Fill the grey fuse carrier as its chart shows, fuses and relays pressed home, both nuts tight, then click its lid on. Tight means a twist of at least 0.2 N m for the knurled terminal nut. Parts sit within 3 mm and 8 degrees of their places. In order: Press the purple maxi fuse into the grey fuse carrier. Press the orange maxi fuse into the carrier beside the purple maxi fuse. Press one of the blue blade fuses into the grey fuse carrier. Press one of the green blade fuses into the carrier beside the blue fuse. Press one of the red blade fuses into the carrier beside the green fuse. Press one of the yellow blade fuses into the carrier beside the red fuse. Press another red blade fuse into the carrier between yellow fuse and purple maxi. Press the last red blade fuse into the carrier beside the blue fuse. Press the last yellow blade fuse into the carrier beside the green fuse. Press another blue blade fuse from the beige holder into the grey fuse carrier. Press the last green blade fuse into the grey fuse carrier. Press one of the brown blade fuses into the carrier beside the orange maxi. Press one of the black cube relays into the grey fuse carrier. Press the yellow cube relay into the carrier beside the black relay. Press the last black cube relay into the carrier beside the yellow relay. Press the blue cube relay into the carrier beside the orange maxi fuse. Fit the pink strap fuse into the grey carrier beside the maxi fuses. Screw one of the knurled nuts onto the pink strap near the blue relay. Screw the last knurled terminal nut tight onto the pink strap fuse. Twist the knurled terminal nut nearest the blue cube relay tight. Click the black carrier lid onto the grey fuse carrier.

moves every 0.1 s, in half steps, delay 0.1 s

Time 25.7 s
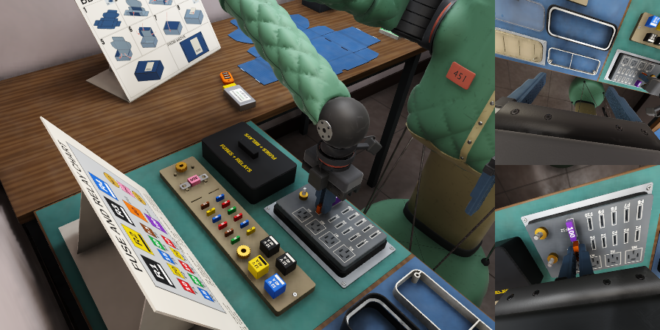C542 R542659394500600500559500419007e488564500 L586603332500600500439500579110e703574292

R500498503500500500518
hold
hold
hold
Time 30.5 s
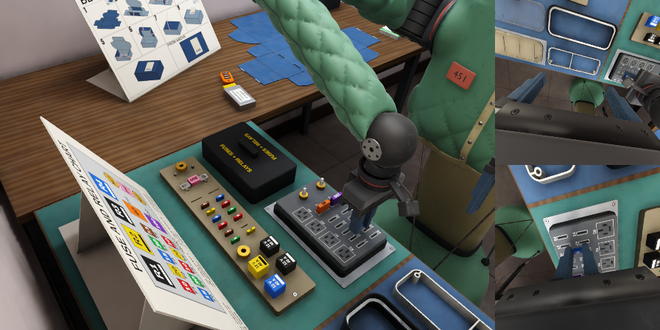C542 R560656379500600500419500441018e500547478 L586603332500600500439500579110e703573292

R531500499
R513504503
R503504502
R499500502
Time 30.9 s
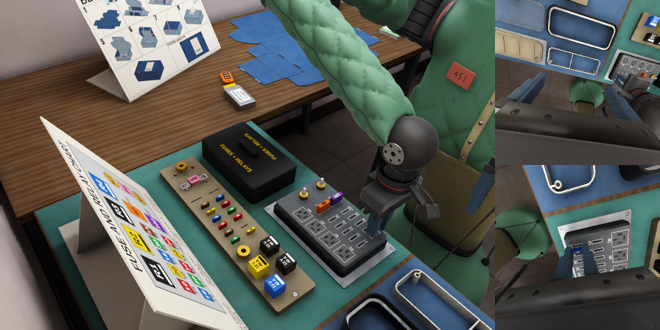C542 R566657378500600500419500441018e502547473 L586603332500600500439500579110e702573292

hold
hold
hold
R500500503
R500504503
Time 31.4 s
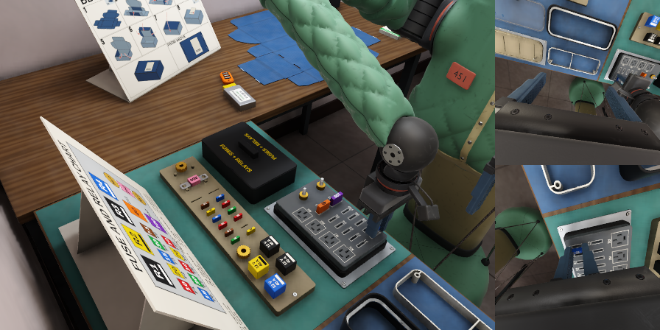C542 R565658378500600500419500441018e502547473 L586603332500600500439500579110e703573292

R502510501
R502518501
R500524503e502514481
R500534503e500518480
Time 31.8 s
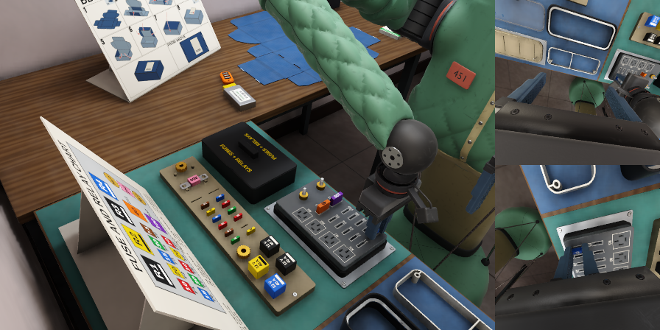C542 R565659378500600500419500441018e502548472 L586603332500600500439500579110e703573292

R500536503e495528481
hold
R500522503
R500512503
